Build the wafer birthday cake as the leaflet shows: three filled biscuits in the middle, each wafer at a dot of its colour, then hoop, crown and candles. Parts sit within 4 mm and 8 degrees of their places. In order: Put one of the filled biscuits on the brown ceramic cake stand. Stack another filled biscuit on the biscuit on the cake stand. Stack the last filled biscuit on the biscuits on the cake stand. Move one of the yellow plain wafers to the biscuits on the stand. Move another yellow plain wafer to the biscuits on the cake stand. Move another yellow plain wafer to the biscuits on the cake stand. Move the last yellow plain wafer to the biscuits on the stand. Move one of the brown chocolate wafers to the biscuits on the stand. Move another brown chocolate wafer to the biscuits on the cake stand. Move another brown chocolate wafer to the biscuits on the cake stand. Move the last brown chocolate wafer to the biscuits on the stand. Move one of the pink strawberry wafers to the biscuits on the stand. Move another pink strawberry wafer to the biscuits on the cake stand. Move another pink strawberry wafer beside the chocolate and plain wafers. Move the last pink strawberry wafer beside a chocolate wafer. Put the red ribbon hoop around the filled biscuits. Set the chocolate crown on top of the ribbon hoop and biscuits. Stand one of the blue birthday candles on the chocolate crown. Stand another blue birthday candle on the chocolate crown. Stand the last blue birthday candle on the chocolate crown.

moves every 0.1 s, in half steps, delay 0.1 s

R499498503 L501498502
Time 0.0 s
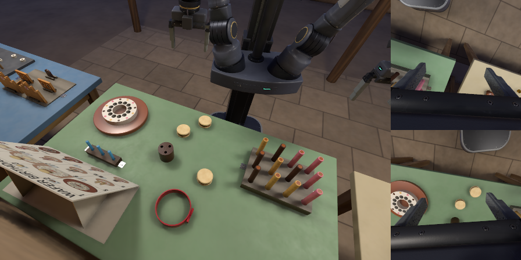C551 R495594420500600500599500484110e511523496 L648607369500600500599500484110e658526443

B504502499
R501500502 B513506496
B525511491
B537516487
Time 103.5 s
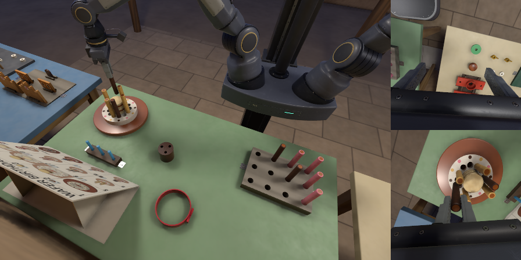C551 R417623411500600500520500402017e486527423 L678603322500600500596500472110e668510392

R503540497
R503514500 L503500503
hold
hold
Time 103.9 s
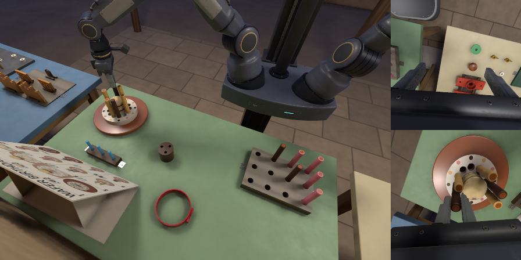C551 R417631410500600500520500402017e483531421 L678603323500600500596500472110e668510392

hold
hold
hold
R503498500
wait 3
R501502502
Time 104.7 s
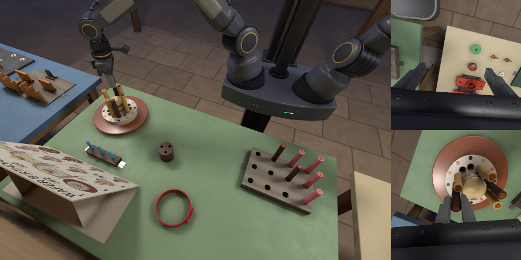C551 R417631410500600500520500402017e483531421 L678603323500600500596500472110e668510392

R501508502
R501510502
R501512502
R501516502
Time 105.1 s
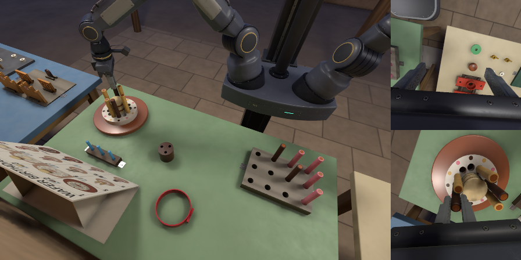C551 R417633410500600500520500402017e483532420 L678603323500600500596500472110e668510392

R504522502
R503522503
R501520502
R501510502
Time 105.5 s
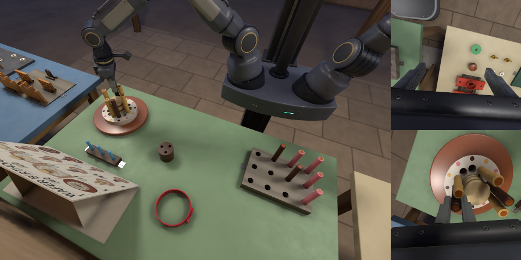C551 R417637410500600500520500402017e481533420 L678603323500600500596500472110e668510392

R501502502
hold
hold
R501498502500500500515
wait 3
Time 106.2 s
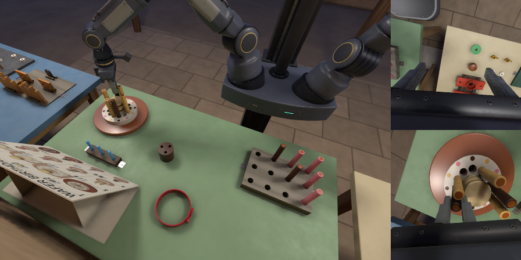C551 R417638410500600500520500402017e480534420 L678603323500600500596500472110e668510392

hold
hold
R501488502
R501468502
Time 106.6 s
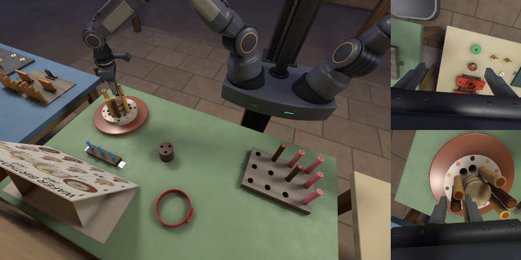C551 R417638410500600500520500402032e480534420 L678603323500600500596500472110e668510392

R504442502
R510418500
R526418491500496500500
R552436478500492500500
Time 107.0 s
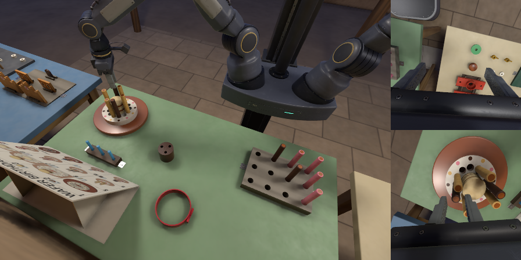C551 R417627410499600500520500402032e485529421 L678603323500600500596500472110e668510392

R577464468499488498500
R590488462499484498500
R601498459500478500500
R602502457502476499500
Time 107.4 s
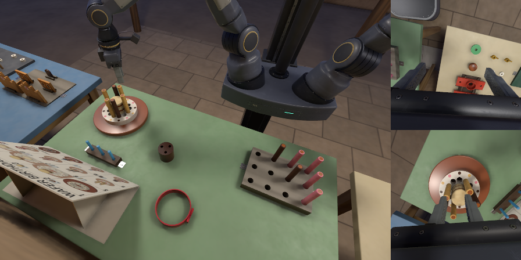C551 R432619403500600499528500404032e496520424 L678603323500600500596500472110e668510392

R604502456502476499500
R602502457500476500500
R601500459499476498500
R604500456499476498500
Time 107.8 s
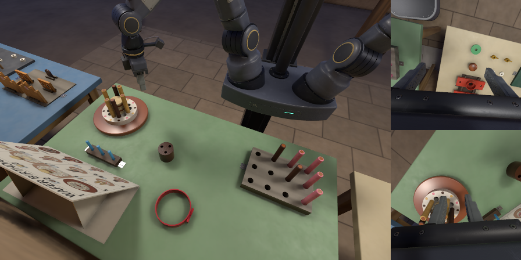C551 R454619394499600500545501410032e506513429 L678603323500600500596500472110e668510392

R602502457500476500500
R601502459500476500500
R602502457499476498500
R601502459499478498500
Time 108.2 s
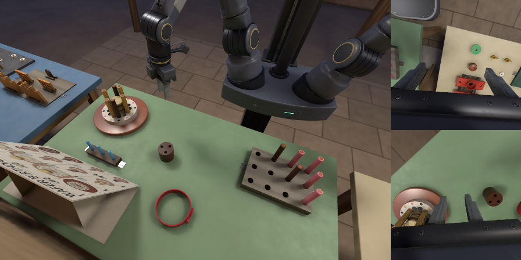C551 R476620384499600500560501420032e511511433 L678603323500600500596500472110e668510392

R601502459502476499500
R604502456502476499500
R601502456499476498500
R599500457499476498500
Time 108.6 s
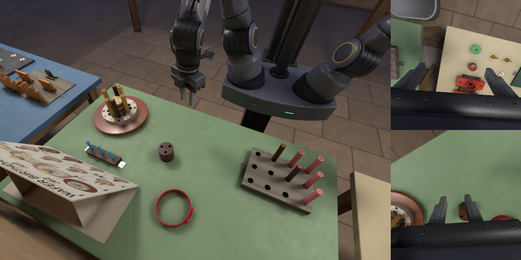C551 R498621375499600501573501432032e512510432 L678603323500600500596500472110e668510392

R601502459499476498500
R602502457499476498500
R602502457499476498500
R599502457499476498500
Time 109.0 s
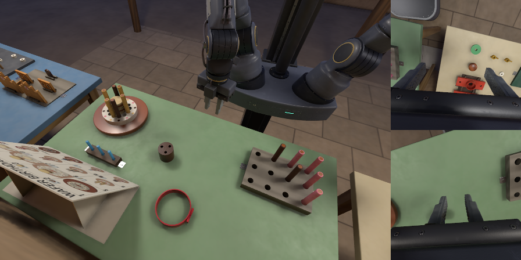C551 R520621366499600500584500446032e512511425 L678603323500600500596500472110e668510392

R601502456499476498500
R602502457500476500500
R601500459500478500500
R598500458499478498500e523516427
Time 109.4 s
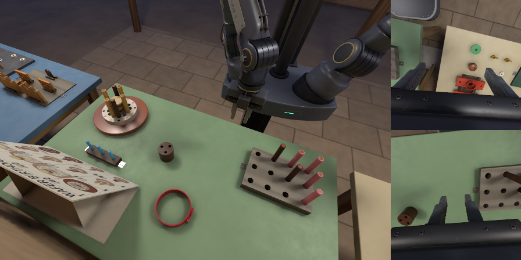C551 R541622356499600500593501462032e515512410 L678603323500600500596500472110e668510392

R602502457499476498500
R599502457500478497500
R595508461499482498500
R584522464499486498500
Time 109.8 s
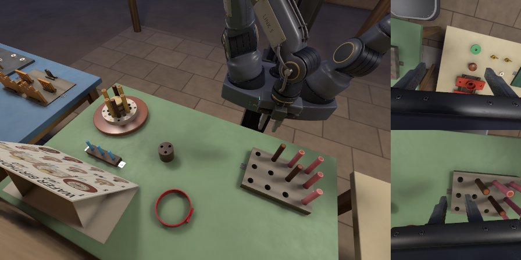C551 R563622347500600500598500478032e522516394 L679603323500600500596500472110e668510392

R565546472
R537574485500496500500
R515582496
R503564500
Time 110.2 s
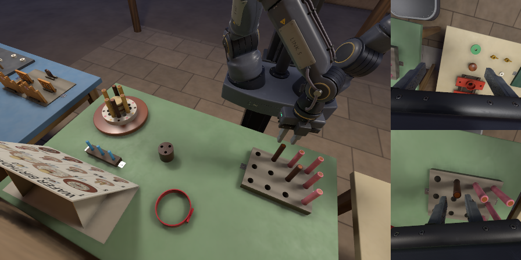C551 R577632341499600501599501485032e532523381 L679603323500600500596500472110e668510392

R500540503
R498516504
hold
hold
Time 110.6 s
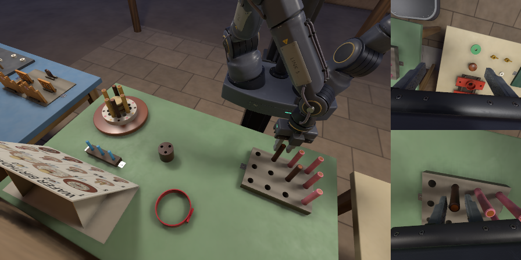C551 R578642341500600500599501485032e536527375 L679603323500600500596500472110e668510392

hold
hold
hold
R496500501
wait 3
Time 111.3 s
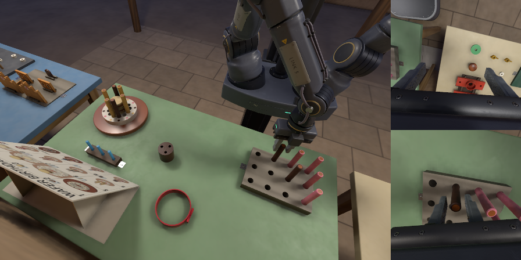C551 R577642341500600500599500485032e535527375 L679603323500600500596500472110e668510392

R500498503499500498483
hold
R500498503500500500500
hold
hold
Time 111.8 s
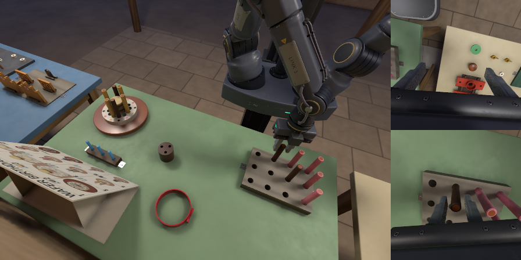C551 R577642341500600500599500485024e535526375 L679603323500600500596500472110e668510392

R497500503
R497490503
R497472503
R497450503
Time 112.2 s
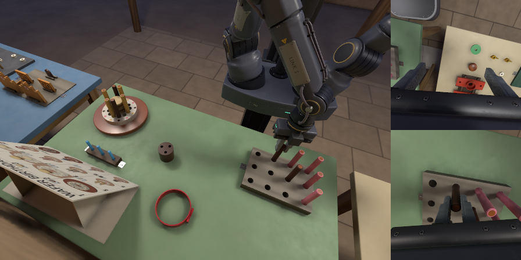C551 R577641341500600500599500485017e535526376 L679603323500600500596500472110e668510392

R489432506
R470436514
R440456528
R415474539e440478560
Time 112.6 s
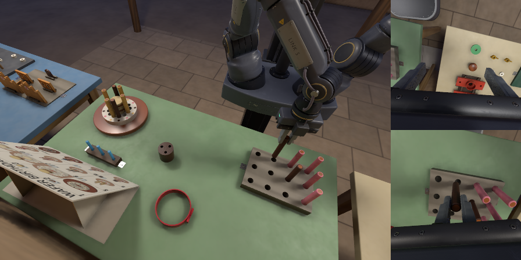C551 R575629342500600500599500485017e530520384 L679603323500600500596500472110e668510392

R402480545500498500500
R398482546
R396482547
R396482547501498502500
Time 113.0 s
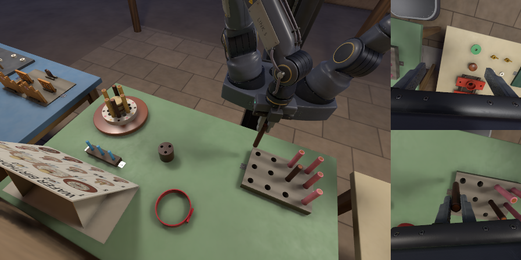C551 R555624350500600500599500486017e518516398 L679603323500600500596500472110e668510392

R396482547
R399482547500498500500
R399482547500498500500
R398482546
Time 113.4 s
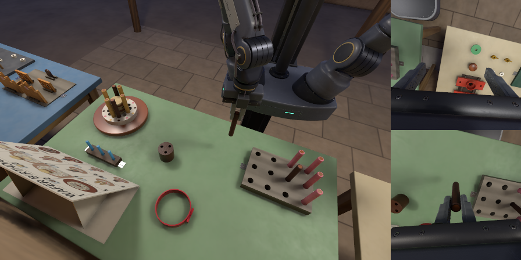C551 R533621360500600500599499487017e511512417 L679603323500600500596500472110e668510392

R398482546501498502500
R399482544
R398480546
R398480546500498500500
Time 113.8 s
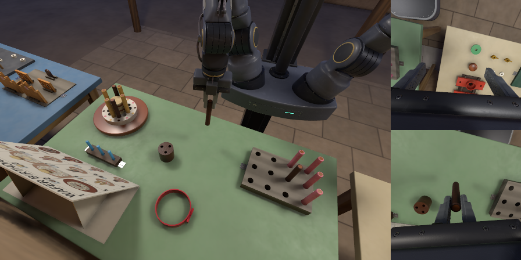C551 R511617369501600500599499488017e512511431 L678603323500600500596500472110e668510392

R399482547
R398482546500498503500
R399482544500498503500
R396482547501498502500
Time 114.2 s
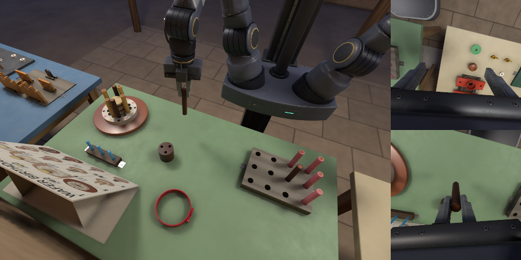C551 R489613378501600500599499489017e514510438 L678603323500600500596500472110e668510392

R396482547501498502500
R399482544
R399482544500498500500
R399482547500496500500
